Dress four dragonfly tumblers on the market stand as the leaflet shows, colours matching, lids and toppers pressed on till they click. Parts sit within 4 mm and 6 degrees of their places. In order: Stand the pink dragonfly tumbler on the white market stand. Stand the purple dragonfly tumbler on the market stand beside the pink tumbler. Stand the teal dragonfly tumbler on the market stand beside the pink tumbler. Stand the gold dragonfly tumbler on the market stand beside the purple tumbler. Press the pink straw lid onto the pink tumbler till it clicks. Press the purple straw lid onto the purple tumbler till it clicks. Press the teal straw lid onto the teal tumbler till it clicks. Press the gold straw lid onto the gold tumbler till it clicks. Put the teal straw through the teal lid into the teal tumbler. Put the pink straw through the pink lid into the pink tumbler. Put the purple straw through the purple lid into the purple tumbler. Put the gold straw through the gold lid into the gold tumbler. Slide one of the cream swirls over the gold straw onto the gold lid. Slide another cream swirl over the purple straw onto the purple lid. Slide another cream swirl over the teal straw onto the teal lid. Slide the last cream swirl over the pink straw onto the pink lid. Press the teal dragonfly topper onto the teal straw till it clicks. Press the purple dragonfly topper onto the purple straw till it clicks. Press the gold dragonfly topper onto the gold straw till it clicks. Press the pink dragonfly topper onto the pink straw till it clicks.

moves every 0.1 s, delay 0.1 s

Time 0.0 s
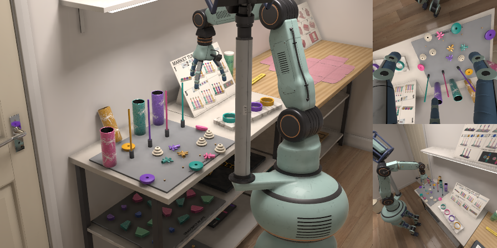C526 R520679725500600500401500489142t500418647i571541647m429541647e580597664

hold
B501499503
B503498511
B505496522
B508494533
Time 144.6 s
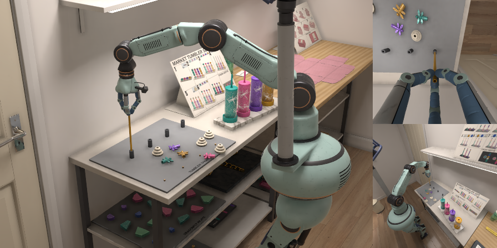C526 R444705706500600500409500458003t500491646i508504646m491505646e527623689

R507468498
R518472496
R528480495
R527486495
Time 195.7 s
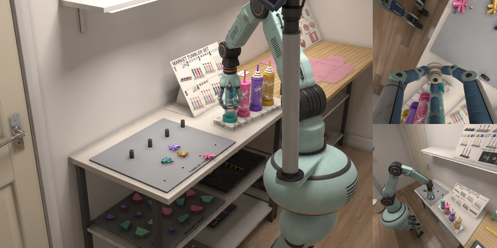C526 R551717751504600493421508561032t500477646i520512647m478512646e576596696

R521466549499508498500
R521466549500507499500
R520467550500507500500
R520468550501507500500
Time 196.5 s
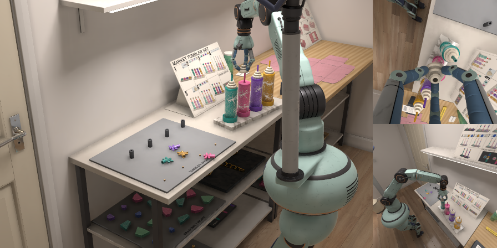C526 R569688794503600493436507577032t500477646i520512647m478513646e585607713

R514488544505506502500m506495498
R509500530504504502500
R504509517503502501500
R501509508
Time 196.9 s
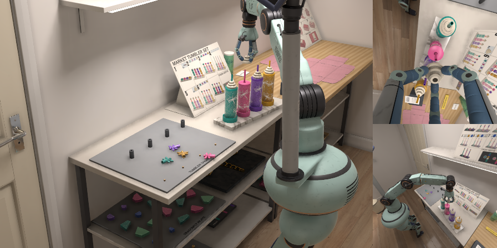C526 R574685810500600498442502581032t500477646i520512647m478512647e588619724

R500504503501501500500
hold
R500501500
hold
Ri494495497m506496497
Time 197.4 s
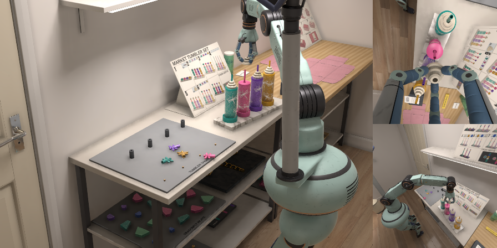C526 R574687811500600499443501582032t500477646i520512647m478512647e588621726

R500500498
R496503491502500501500
R493507484503500502500
R494508484
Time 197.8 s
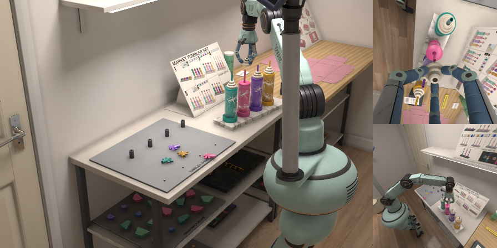C526 R573688809499600501443499582032t500477647i520512647m478512646e588618724

R496508490501500500500
R498511496501500500500
R499514499
R500519500
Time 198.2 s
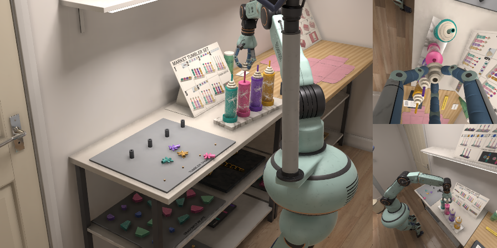C526 R572693805498600503443497582032t500477647i520512647m478512646e587612719

R500523500
R500526500
R500526500
R500522500
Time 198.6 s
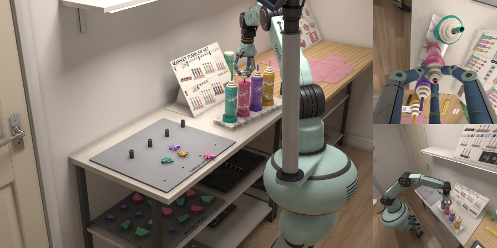C526 R572701805498600503443497582032t500477647i520512647m478512646e587615721

R500517500
R500509500
hold
hold
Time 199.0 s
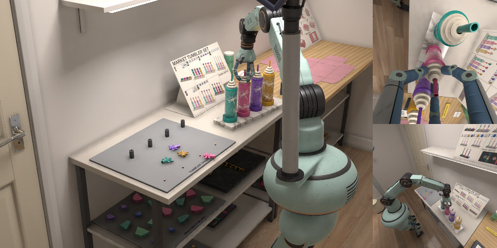C526 R572708805498600503443496582032t500476647i520511646m478512646e587617722

Rt500504498i495497498m505497498
Rt500501499i498499499m502499499
Rt500499500i501501500m499501500
Rt500497500i503502500m497502500
Rt500495500i505502500m495503500
Rt500492500i507504500m494504500
Rt500493500i505503500m497502500
Rt500497500
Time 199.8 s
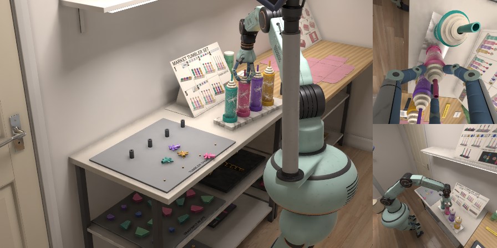C526 R572709805498600503443497582043t500471646i525514646m473515646e587617722

hold
hold
R500490500
R500480500
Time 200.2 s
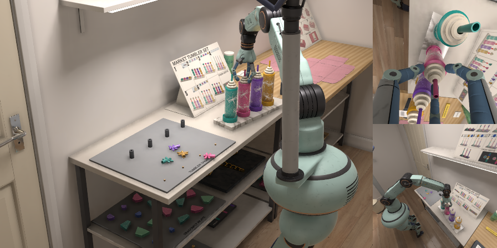C526 R572708805498600503443497582048t500467646i528516646m472516646e587617722

R501472500
R500469500
R500473500
R500481500
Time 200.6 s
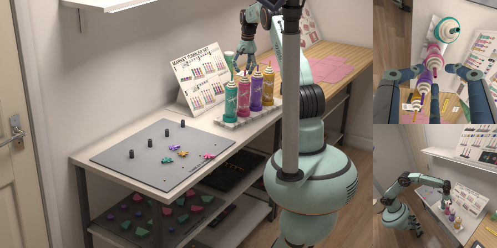C526 R572696805498600503443496582048t500468646i528516646m472516646e587614720

R500490500
hold
hold
hold
Rt500498501i502501501m498501501
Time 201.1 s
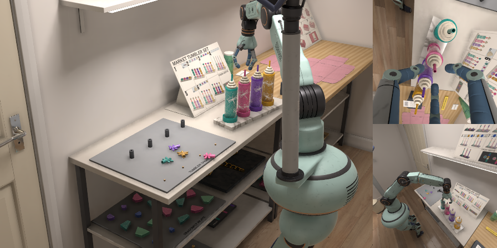C526 R572693805498600503443497582048t500468646i528516646m472516646e587612719

Rt500486504i512507504m488507504
Rt500468504i527516504m473516504
Rt500462501i536521500m467519501
Rt500467496i531518496m469518496
hold
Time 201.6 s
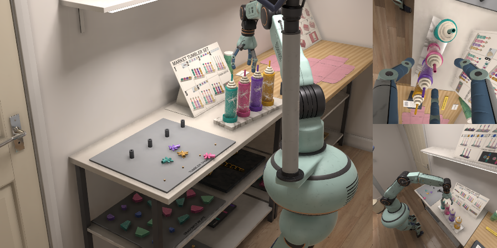C526 R572693805498600503443497582106t500437651i553530651m448530651e587612719

Rt500491497
hold
hold
hold
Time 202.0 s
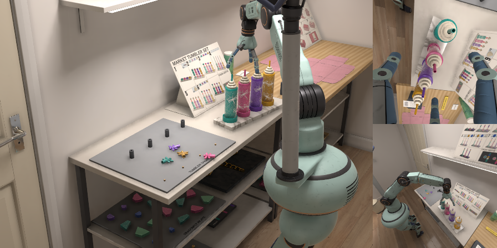C526 R572693805498600503443497582142t500418646i571541647m429541647e587612719

R489502492499496500500t500513501i490494500m510494500
R476503482498492499500t500514500
R465504473498487498500t500511500i491495500m509495500
R460506467498482498500t500506499i491495499m509495499
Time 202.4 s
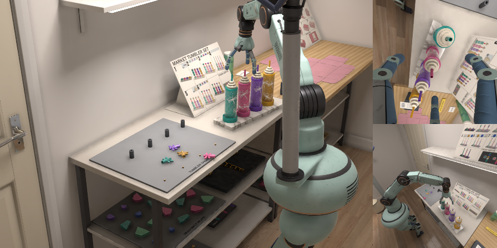C526 R569693803498600502440497580133t500426647i565537647m435537647e585611717

R459508465498478498500t500505500i491495500m509495500
R459510464498475498500t500505500i491495500m510495500
R461513463498473498500t500506500i490494500m510494500
R462514462497474499500t500507500i490494500m510494500
